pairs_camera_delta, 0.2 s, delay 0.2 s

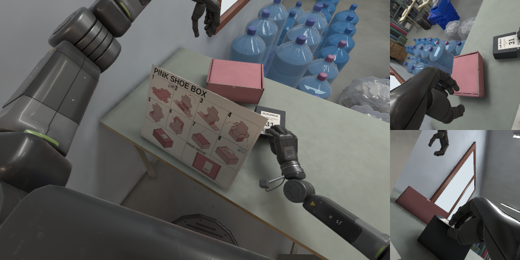R 281 14 698, -9 -41 91, -6 -91 -41, 3, tips 15 39 125, 21 57 126, 4 57 125, -13 54 123, -27 53 110. L 28 -324 611, -13 55 83, -92 25 -31, 30, tips 15 -24 124, 21 -69 125, 4 -70 125, -13 -70 121, -27 -72 110. Base. Head 17 56. Camera 667, 0 -55 -83

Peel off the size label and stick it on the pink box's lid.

R: position x=+0 y=-1 z=+0 rotation rx=-0.1 ry=-0.1 rz=+0.1 grip=-3 thumb thumb_x=+1 thumb_y=+16 thumb_z=-7 index index_x=-1 index_y=-14 index_z=-5 middle middle_x=+0 middle_y=-7 middle_z=-2 ring ring_x=+1 ring_y=-5 ring_z=-2 little little_x=+0 little_y=-3 little_z=+0 | L: position x=+0 y=+0 z=+1 grip=+1 thumb thumb_x=+1 thumb_y=-1 thumb_z=+0 index index_x=+0 index_y=+0 index_z=+0 middle middle_x=+0 middle_y=+0 middle_z=+0 ring ring_x=+0 ring_y=+0 ring_z=+0 little little_x=+0 little_y=+0 little_z=+0 | base forward=+0 left=+0 turn_left=+0.0
